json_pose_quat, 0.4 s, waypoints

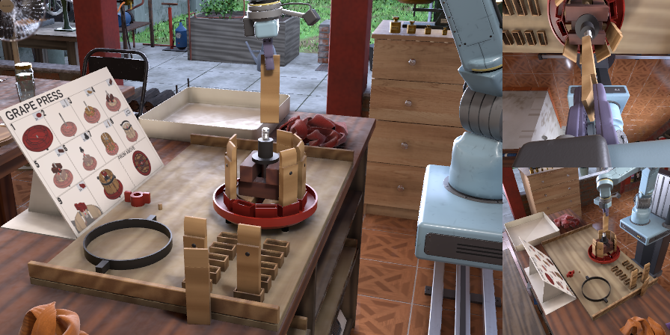R 501 128 353, -10 -2 -99, 23 -97 0, 8. Base. Camera 167 1302 621, 28 -88 -37, -95 -30 0
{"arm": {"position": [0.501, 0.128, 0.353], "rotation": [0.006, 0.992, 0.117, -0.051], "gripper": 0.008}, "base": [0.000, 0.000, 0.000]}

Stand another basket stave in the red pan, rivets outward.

{"arm": {"position": [0.530, 0.060, 0.306], "rotation": [0.007, 0.987, 0.153, -0.052], "gripper": 0.000}}
